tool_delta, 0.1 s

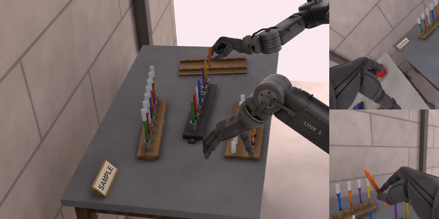R 81 917 1651, -77 58 -25, -53 -39 75, 0, tips 13 32 105, 13 48 106, 6 36 58, -8 35 51, -18 34 46. L 80 812 1006, 0 100 0, 97 0 -22, 81, tips 13 10 103, 18 -89 104, 3 -90 105, -11 -90 102, -24 -88 86. Base. Camera 1929, -5 56 83, 100 9 0

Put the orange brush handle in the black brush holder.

R489490505489506520501t500505499i500496499m500500500l501500500 L500500500 B500500500
